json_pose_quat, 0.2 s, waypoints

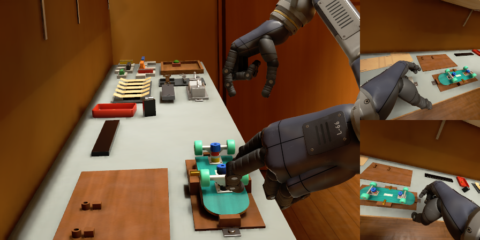R 441 -247 136, 6 35 -93, 99 -15 0, 30, tips 15 16 124, 15 78 125, 6 44 74, -10 40 66, -21 39 60. L 411 154 121, 10 -70 -71, -99 -14 0, 92, tips 15 7 124, 24 -100 125, 7 -100 126, -10 -40 66, -22 -39 59. Base. Camera 466 702 331, 11 -96 -26, -99 -10 -3
{"right": {"position": [0.441, -0.247, 0.136], "rotation": [0.117, -0.746, -0.641, -0.139], "gripper": 0.030, "thumb": [0.015, 0.016, 0.124], "index": [0.015, 0.078, 0.125], "middle": [0.006, 0.044, 0.074], "ring": [-0.010, 0.040, 0.066], "little": [-0.021, 0.039, 0.060]}, "left": {"position": [0.411, 0.154, 0.121], "rotation": [0.251, 0.697, -0.606, 0.289], "gripper": 0.092, "thumb": [0.015, 0.007, 0.124], "index": [0.024, -0.100, 0.125], "middle": [0.007, -0.100, 0.126], "ring": [-0.010, -0.040, 0.066], "little": [-0.022, -0.039, 0.059]}, "base": [0.000, 0.000, 0.000]}

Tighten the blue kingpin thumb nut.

{"right": {"position": [0.428, -0.262, 0.140], "rotation": [0.127, -0.785, -0.582, -0.171], "gripper": 0.031, "thumb": [0.015, 0.015, 0.124], "ring": [-0.010, 0.041, 0.065], "little": [-0.021, 0.039, 0.059]}, "left": {"rotation": [0.253, 0.697, -0.607, 0.284], "gripper": 0.093, "index": [0.024, -0.101, 0.125], "little": [-0.021, -0.039, 0.059]}}
